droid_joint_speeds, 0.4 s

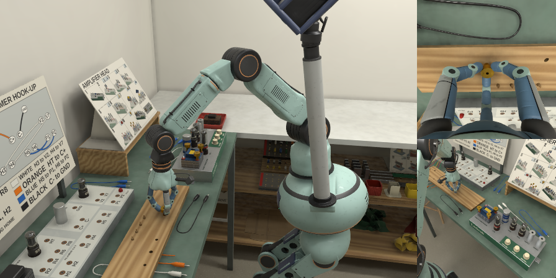R joints -43 33 90 -8 50 -18, 384 375 906, 0 1 -100, 41 91 1, 19, tips 0 -17 146, 15 9 146, -16 9 146. Torso joints 241. Base. Camera -87 1375 1668, 27 -86 -42, -96 -29 -1

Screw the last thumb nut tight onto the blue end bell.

[-0.01, -0.10, -0.04, 0.01, 0.14, -0.01, 0.97, 0.000, -0.003, 0.002, 0.002, 0.001, 0.003, 0.000, 0.000, 0.000, 0.000, 0.000, 0.000, 0.000]
